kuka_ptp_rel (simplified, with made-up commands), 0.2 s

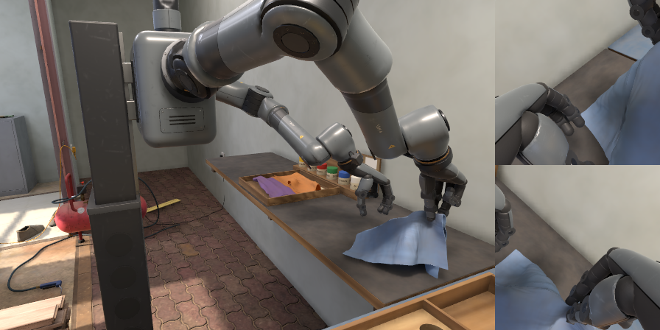R joints 38 100 -69 118 53 -26 50, 531 -396 944, -1 0 -100, 99 12 -1, 0, tips 15 40 125, 24 54 125, 6 53 126, -14 43 56. L joints 74 4 -93 77 34 -65 102, 524 -236 892, -2 -12 -99, -99 12 0, 44, tips 17 -16 123, 26 -77 124, 6 -77 125, -13 -40 66. Torso joints 711. Base. Camera -77 -822 1218, 36 90 -25, 93 -38 -1

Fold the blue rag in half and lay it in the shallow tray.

R: PTP_REL {A1 1.27, A2 -0.62, A3 0.35, A4 -0.63, A5 2.38, A6 -1.19, A7 -1.90}
